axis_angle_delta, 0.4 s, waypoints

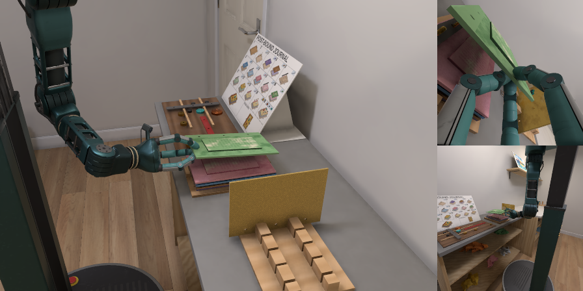R 367 -65 108, 99 -10 3, -10 -85 52, 0, tips 0 -6 151, 11 6 153, -5 3 151. Base. Camera 212 -948 630, 21 84 -49, 97 -25 0

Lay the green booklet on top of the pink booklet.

position: -0.1 1.3 -1.4; rotation: 0.99 0.08 0.14 3.6; gripper: 4.0; thumb: 0.0 2.6 -2.0; index: -3.8 -2.2 -3.4; middle: 3.4 -1.9 -3.3
base: 0.0 0.0 0.0
